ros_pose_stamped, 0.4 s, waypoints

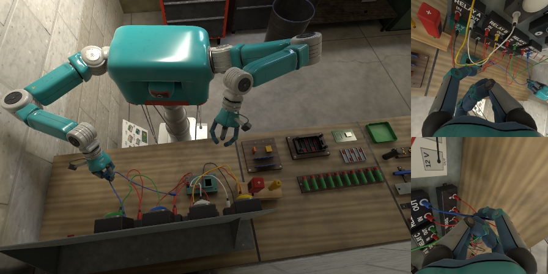R 513 -185 1028, 48 18 -86, -83 41 -38, 0, tips 0 22 80, 5 0 121, 0 -7 98, -6 0 122. L 424 249 1194, 58 -17 -80, 76 -24 60, 0, tips 0 -22 80, 15 0 123, 0 7 98, -15 0 123. Base. Camera 712 187 1860, -42 1 -91, 0 100 1
right_pose: {position: {x: 0.5133, y: -0.1846, z: 1.0284}, orientation: {x: -0.541, y: 0.798, z: -0.064, w: 0.257}}
right_gripper: {position: 0.0000}
right_thumb: {thumb_x: 0.0000, thumb_y: 0.0222, thumb_z: 0.0799}
right_index: {index_x: 0.0050, index_y: 0.0000, index_z: 0.1213}
right_middle: {middle_x: 0.0000, middle_y: -0.0073, middle_z: 0.0982}
right_ring: {ring_x: -0.0061, ring_y: 0.0000, ring_z: 0.1219}
left_pose: {position: {x: 0.4242, y: 0.2491, z: 1.1935}, orientation: {x: 0.764, y: 0.562, z: 0.190, w: 0.254}}
left_gripper: {position: 0.0000}
left_thumb: {thumb_x: 0.0000, thumb_y: -0.0221, thumb_z: 0.0799}
left_index: {index_x: 0.0151, index_y: 0.0000, index_z: 0.1229}
left_middle: {middle_x: 0.0000, middle_y: 0.0074, middle_z: 0.0981}
left_ring: {ring_x: -0.0152, ring_y: 0.0000, ring_z: 0.1227}
base: {forward: 0.0000, left: 0.0000, turn_left: 0.000}

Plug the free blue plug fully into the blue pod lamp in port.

right_pose: {position: {x: 0.5080, y: -0.1947, z: 1.0291}, orientation: {x: -0.522, y: 0.815, z: -0.076, w: 0.239}}
right_thumb: {thumb_x: 0.0000, thumb_y: 0.0239, thumb_z: 0.0845}
right_index: {index_x: 0.0025, index_y: 0.0000, index_z: 0.1198}
right_middle: {middle_x: 0.0000, middle_y: -0.0166, middle_z: 0.0868}
right_ring: {ring_x: -0.0026, ring_y: 0.0000, ring_z: 0.1199}
left_pose: {position: {x: 0.4240, y: 0.2490, z: 1.1936}, orientation: {x: 0.764, y: 0.562, z: 0.190, w: 0.254}}
left_thumb: {thumb_x: 0.0000, thumb_y: -0.0234, thumb_z: 0.0851}
left_index: {index_x: 0.0150, index_y: 0.0000, index_z: 0.1230}
left_middle: {middle_x: 0.0000, middle_y: 0.0167, middle_z: 0.0867}
left_ring: {ring_x: -0.0150, ring_y: 0.0000, ring_z: 0.1227}
base: {forward: 0.0001, left: 0.0000, turn_left: 0.000}
